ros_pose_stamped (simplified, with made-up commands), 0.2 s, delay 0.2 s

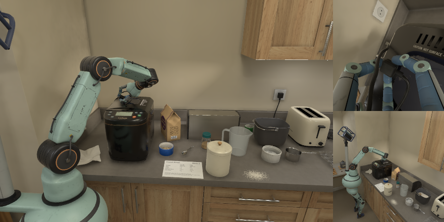R 528 -101 312, 25 78 -58, -9 -57 -81, 22, tips 0 -20 147, 21 4 146, -15 7 144. Base. Camera -655 -469 699, 93 7 -37, 7 -100 -1
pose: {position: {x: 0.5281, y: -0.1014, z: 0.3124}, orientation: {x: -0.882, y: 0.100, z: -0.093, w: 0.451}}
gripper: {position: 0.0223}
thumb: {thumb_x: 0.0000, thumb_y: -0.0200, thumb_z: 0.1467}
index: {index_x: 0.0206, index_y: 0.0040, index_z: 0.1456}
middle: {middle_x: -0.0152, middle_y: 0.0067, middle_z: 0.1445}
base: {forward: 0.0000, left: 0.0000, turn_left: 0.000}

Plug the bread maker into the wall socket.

pose: {position: {x: 0.5282, y: -0.1013, z: 0.3124}, orientation: {x: -0.882, y: 0.100, z: -0.093, w: 0.451}}
gripper: {position: 0.0077}
thumb: {thumb_x: 0.0000, thumb_y: 0.0036, thumb_z: 0.1337}
index: {index_x: -0.0106, index_y: -0.0060, index_z: 0.1272}
middle: {middle_x: 0.0108, middle_y: -0.0063, middle_z: 0.1276}
base: {forward: -0.0001, left: -0.0001, turn_left: 0.000}
